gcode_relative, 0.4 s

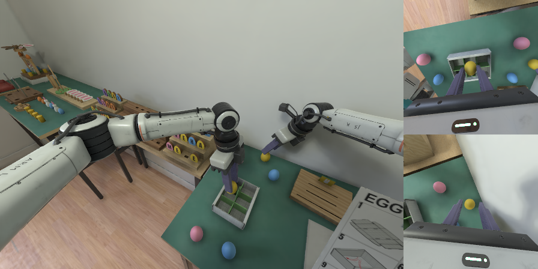R 680 -190 78, 29 23 -93, 63 -78 0, 50. L 461 -29 98, -8 -20 -98, 93 -37 0, 35. Base. Camera 153 16 566, 75 14 -65, 19 -98 0

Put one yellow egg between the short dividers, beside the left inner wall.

T1 G91 G1 X-0.5 Y1.2 Z-29.2 A0.5 B0.1 C0.5 S49.8
T2 G91 G1 X-0.7 Y-0.6 Z-35.9 A0.0 B-0.1 C0.6 S34.0
